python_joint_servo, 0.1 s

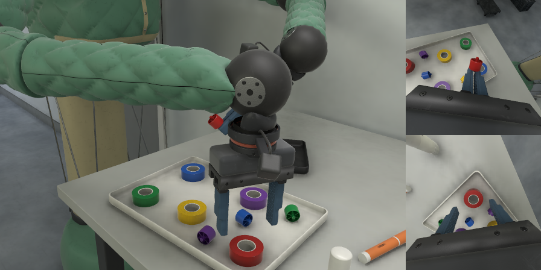R joints 60 41 -59 69 -115 91 -128, 938 -415 66, -1 0 -100, -50 -87 0, 71. L joints 78 7 -94 69 125 -66 100, 774 -265 133, -45 -54 -71, -77 64 0, 5. Torso joints 747. Camera 1197 -812 392, -61 70 -37, 75 66 0
right.servo_j([1.043, 0.710, -1.035, 1.211, -2.004, 1.582, -2.229])
right.gripper.move(0.071)
left.servo_j([1.360, 0.125, -1.645, 1.203, 2.184, -1.160, 1.740])
left.gripper.move(0.005)
torso.move(0.747)

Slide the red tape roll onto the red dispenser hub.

right.servo_j([1.039, 0.708, -1.038, 1.207, -2.010, 1.568, -2.231])
left.gripper.move(0.000)
